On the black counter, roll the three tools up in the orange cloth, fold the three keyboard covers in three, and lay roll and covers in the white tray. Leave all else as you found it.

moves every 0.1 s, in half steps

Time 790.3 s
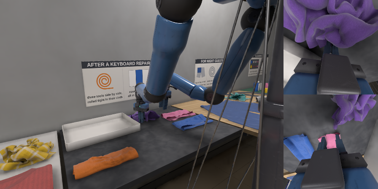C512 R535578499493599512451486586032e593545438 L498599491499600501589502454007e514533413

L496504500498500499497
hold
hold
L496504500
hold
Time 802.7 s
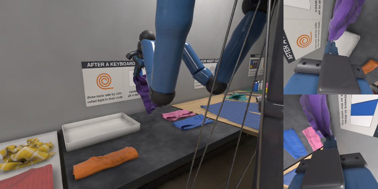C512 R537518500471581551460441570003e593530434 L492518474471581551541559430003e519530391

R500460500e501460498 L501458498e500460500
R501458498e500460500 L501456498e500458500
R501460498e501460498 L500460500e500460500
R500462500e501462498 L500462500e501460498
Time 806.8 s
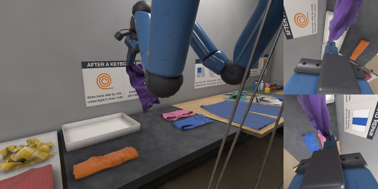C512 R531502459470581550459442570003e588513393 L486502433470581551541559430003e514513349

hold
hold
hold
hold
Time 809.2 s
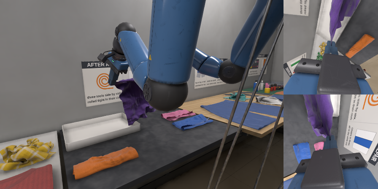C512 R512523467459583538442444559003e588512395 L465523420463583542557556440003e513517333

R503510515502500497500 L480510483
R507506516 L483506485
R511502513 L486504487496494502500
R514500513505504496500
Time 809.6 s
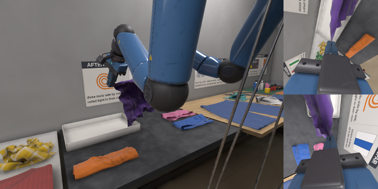C512 R511525467458583537441444559003e587512396 L464524420463583542559556441003e513517333

R514500513 L488500488
hold
hold
R515502514 L490504490
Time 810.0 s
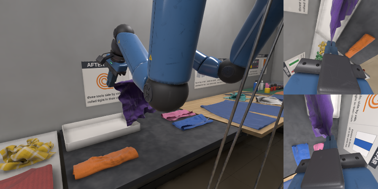C512 R511525467458583537441444559003e587512396 L464524420463583542559556441003e513517333

R515516514e502516501 L490516490e500516500
R514532513e502534501 L488532488e500534500
R514544513e503542499 L488544488e501542498
R514544513e503542499 L490546490e502540497
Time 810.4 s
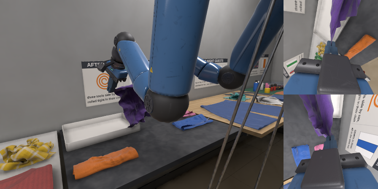C512 R511533467458583537441444559003e587518395 L464532420463583542559556441003e513523332

R515540514e502540501 L490542490e500540500
R515526514e498534503 L488528488e498536503
hold
R514498513
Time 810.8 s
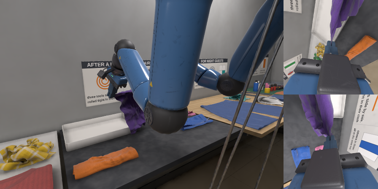C512 R511537467458583537441444559003e587524396 L464537420463583542559556441003e513530333

hold
hold
hold
hold
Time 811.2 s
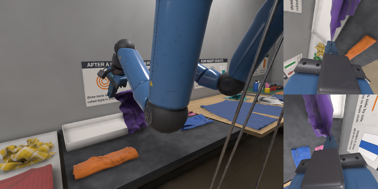C512 R511537467458583537441444559003e587524396 L464537419463583542559556441003e513530333

L490500490
hold
hold
hold
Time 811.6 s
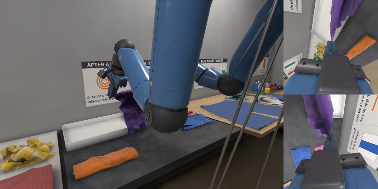C512 R511537467458583537441444559003e587524396 L464537419463583541559556441003e513530333

hold
hold
hold
hold
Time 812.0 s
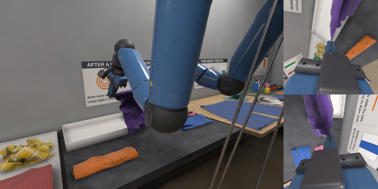C512 R511537467458583537441444559003e587524396 L464537420463583541559556441003e513530333

hold
R513500510 L492500491
R511500509 L492500493
R509498508 L494500494
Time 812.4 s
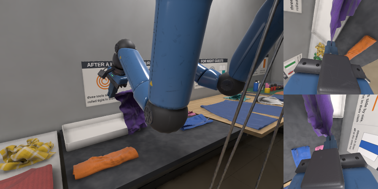C512 R511537467459583538441444559003e587524395 L464537420462583541559556441003e513530333

R506498506 L498500496
R503500502 L500500500
R503500499 L500500500
R501500498 L500500500
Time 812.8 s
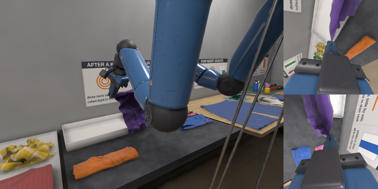C512 R510537466460583539441444559003e587524395 L464537420461583540559556441003e513530333

L502498501
L502498501
R503498502
hold
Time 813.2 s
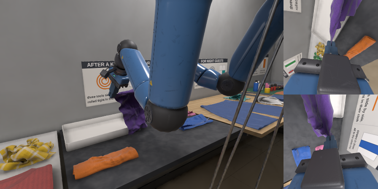C512 R510537466460583539441444559003e586524395 L465537421461583539559555441003e513530334

hold
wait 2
R503490502e500490500 L500488500e500490500
R503472502e500474500 L500472500e500474500
R503458502e499462502 L500456500e499462502
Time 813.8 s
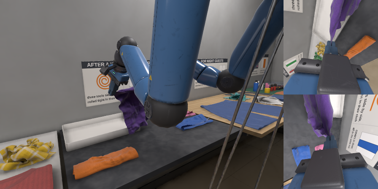C512 R510533466460583539441444559003e586521395 L465533421461583539559555441003e513527334

R504450500e499458502 L501450498e498458503
R504450500e499458502 L501448498e498458503
R502456501e500458500 L500456500e499458502
R502470501e504460498 L500470500e503460495
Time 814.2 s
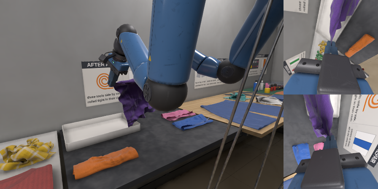C512 R510523466460583539442444559003e586512395 L465523421461583540559556441003e513517335

R503486502 L498486499
hold
hold
hold
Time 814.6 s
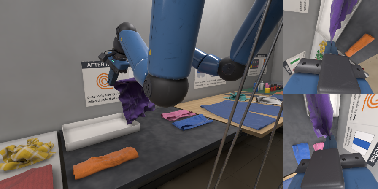C512 R510522466460583539441444559003e586509395 L465522421461583539559555441003e513515334

L500498500
hold
hold
hold
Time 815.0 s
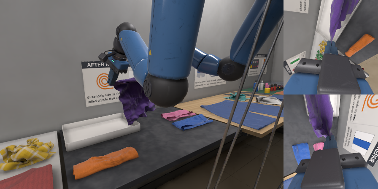C512 R510522466460583539441444559003e586509395 L465522421461583539559555441003e513515334

hold
hold
hold
hold
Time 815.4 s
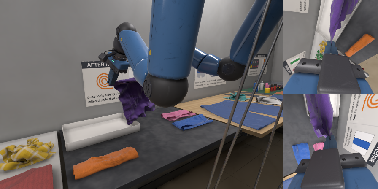C512 R510522466460583539441444559003e586509395 L465523421461583539559555441003e513515334

hold
hold
hold
hold
hold
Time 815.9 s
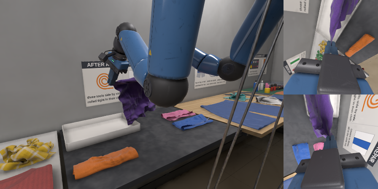C512 R510522466460583539441444559003e586509395 L465522421461583539559555441003e513515334

B495500500
B482500500
B469500500
B464501501
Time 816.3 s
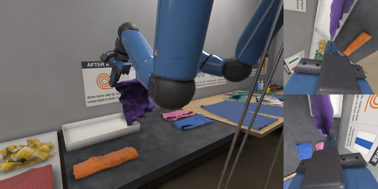C512 R514524460460583538441445559003e590509389 L468524414461584539559555441003e516515328

B470501501
B485500500
hold
hold
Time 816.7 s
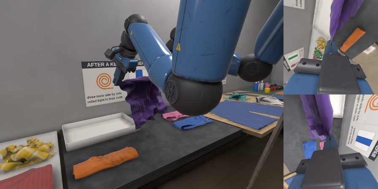C512 R519521451460582540442443558003e594509381 L473521405461583540559556442003e521515320

hold
hold
hold
hold
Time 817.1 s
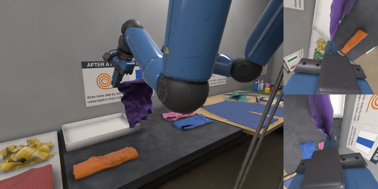C512 R517523454460583539441444559003e593509383 L471523409461583539559555441003e520515322

hold
L500498500
R498506511
R495506509500500500500 L495506509
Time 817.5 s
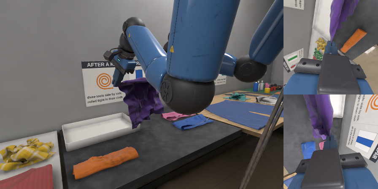C512 R517522453460583539441444559003e594509382 L472522408461583539559556441003e521515321

R498502503500500500500
R505496496 L503496495
R511492493502502501500 L507494492502500501500
R514492492503502502500 L510498494503502502500
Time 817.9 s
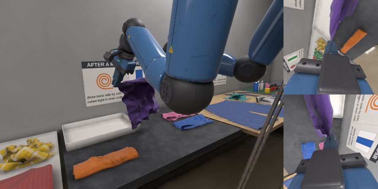C512 R518522453459582539442443559003e594510382 L472523407461583540559556442003e521515321

R516490493505504503500 L514502499502504504500
R519490490507506504500 L518506501504506505500
R526488487509508505500 L521510500504506505500
R531484483511508509500 L527510497506508506500
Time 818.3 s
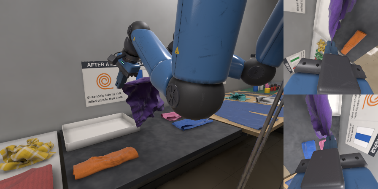C512 R522520450458578546447438558003e598512377 L476525407460580544554560441003e523516316

R535480476513508510500 L534510494509508508500
R539478472513510510500 L536510491509508508500
R541478473513510510500 L536510493509510508500
R538482474513508510500 L536512493509510508500
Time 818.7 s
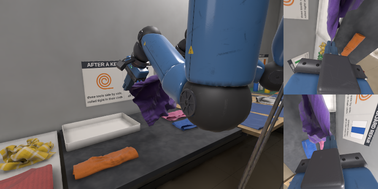C512 R531515444456570556456429555003e608515369 L484527406459574553547567442003e527517306

R537486473511508509500 L536514491508508507500
R538488471511508509500 L535512488508508507500
R537490468511508509500 L534512485508508507500
R538492467511506509500 L535512479507506504500
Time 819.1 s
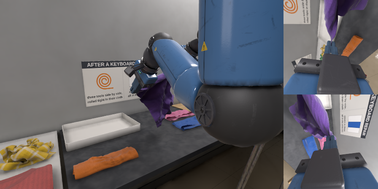C512 R539513438455562564464421551003e619517359 L492530403458569559540572444003e529516295

R537494464511504509500 L535510476507504504500
R536496466510504506500 L535508476507506504500
R536498466510504506500 L533510475505506503500
R536500466510504506500 L533512475505504503500
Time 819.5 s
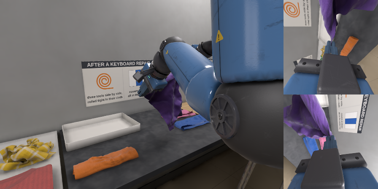C512 R548512430454554570470416545003e632516350 L500532397459565564536576446003e529515284

R535500465509506505500 L533510475506504506500
R535498465508506507500 L533510475506504506500
R536498466509504508500 L533510475505504503500
R534498466510502506500 L532510477505504503500
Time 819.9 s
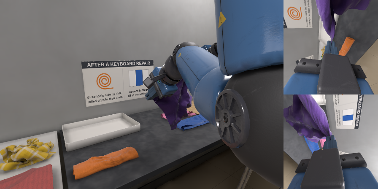C512 R556512422454547575476412540003e647512343 L507534392459561568532579448003e526512274

R529498470509502505500 L528508479505504503500
R525500477507504504500 L522508485503504502500
R519500483505504503500 L518506489503502502500
R512500488503502502500 L512504491
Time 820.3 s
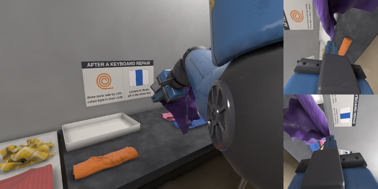C512 R561512417455542579479409536003e659507343 L512536388459558570529582450003e521510269

R507500492 L506502494
R505498496 L502502497
hold
L501500498
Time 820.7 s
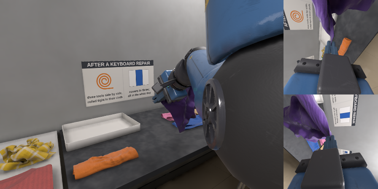C512 R561512416455542579479409536003e661506343 L513536388459558570529582450003e520510269

hold
R500500500
hold
hold
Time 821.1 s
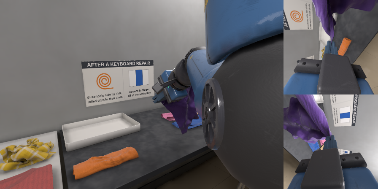C512 R561512416455542579479409536003e661506343 L513536388459558570529581450003e520510268

R503500499 L502500501
hold
hold
hold
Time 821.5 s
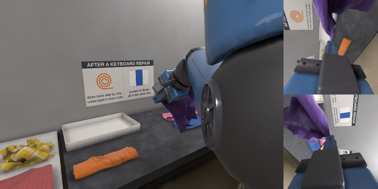C512 R562512416455542579479409536003e661506343 L513536388459558570529581450003e520510269

R500500500
hold
hold
hold
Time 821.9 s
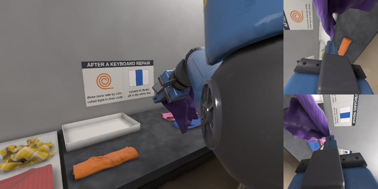C512 R562512416455542579479409536003e661506343 L513536388459558570529581450003e520510269

hold
hold
hold
hold
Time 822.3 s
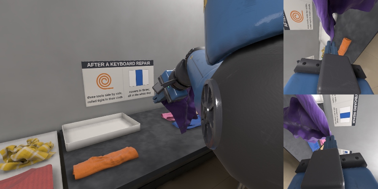C512 R562512416455542579479409536003e661506343 L513536388459558570529581450003e520510269

hold
hold
hold
R499504497 L499500497
R499508497 L498500496
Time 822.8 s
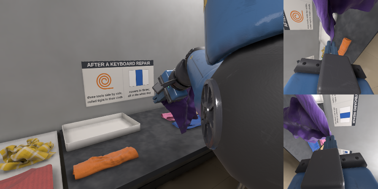C512 R562512416455542579479409536003e661506343 L513536388459558570529581450003e520510269

R499516495 L495498493502502501500
R497524489498500499500 L493496489
R496534486497500498500 L490496485
R496540484495500497500 L488496481
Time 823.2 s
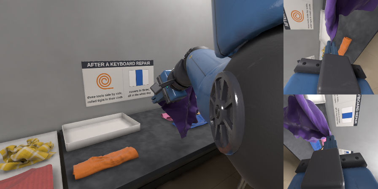C512 R561516414455543578479410537003e663505345 L512536386459557571528582450003e520508265

R494544483495500497500 L488496481
R495544481494500499500 L488496481
R497544482494500499500 L486496480
R497546482495500497500 L489496480
